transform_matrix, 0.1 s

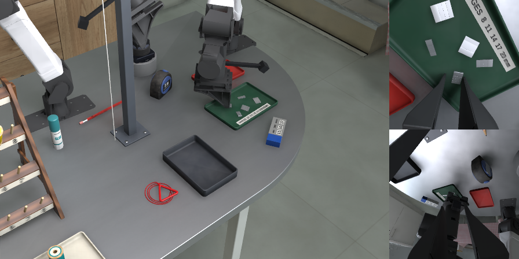R 169 -101 213, 30 37 -88, -95 22 -23, 30. L 293 104 16, 0 2 -100, 75 -67 -2, 26. Camera 1068 -639 866, -58 47 -67, 60 80 4
right matrix: -0.104 -0.949 0.298 0.169 -0.903 0.216 0.372 -0.101 -0.417 -0.230 -0.879 0.213; gripper: 0.030
left matrix: 0.666 0.746 -0.003 0.293 0.745 -0.666 0.020 0.104 0.013 -0.016 -1.000 0.016; gripper: 0.026

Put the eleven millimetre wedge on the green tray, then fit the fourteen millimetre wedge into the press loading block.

right matrix: -0.105 -0.949 0.297 0.169 -0.903 0.216 0.372 -0.101 -0.417 -0.230 -0.879 0.213
left matrix: 0.658 0.753 -0.007 0.292 0.753 -0.657 0.023 0.104 0.013 -0.021 -1.000 0.030; gripper: 0.025
